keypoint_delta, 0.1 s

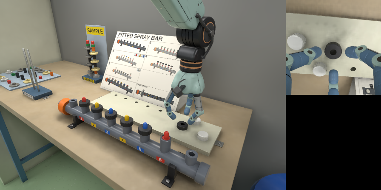R 131 294 465, -1 100 -1, -49 0 87, 45, tips 0 -31 146, 26 16 146, -27 16 147. Base. Camera 353, 0 43 90, 100 -1 0

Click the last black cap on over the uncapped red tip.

R500500500503500497499500505t500500500i500500500m501499500 B500500500
